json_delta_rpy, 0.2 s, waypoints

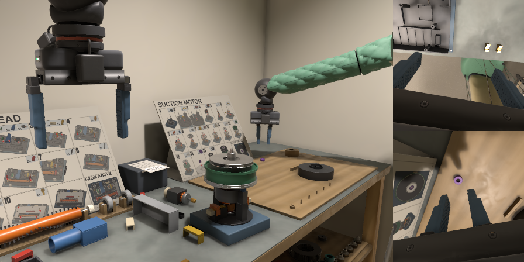R 856 -464 913, 0 1 -100, -70 -71 0, 29. L 456 406 1106, 0 0 -100, 0 -100 0, 110. Base. Camera -29 580 1204, 77 -61 -18, -62 -79 1

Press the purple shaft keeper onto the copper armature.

{"right": {"position": {"x": 3.1, "y": -2.5, "z": -20.0}, "rotation": {"roll": -0.2, "pitch": -0.1, "yaw": 0.1}}, "left": {"position": {"x": 0.1, "y": 0.9, "z": 0.0}, "rotation": {"roll": 0.0, "pitch": -0.1, "yaw": 0.0}}, "base": {"forward": 0.4, "left": -0.3, "turn_left": 0.0}}
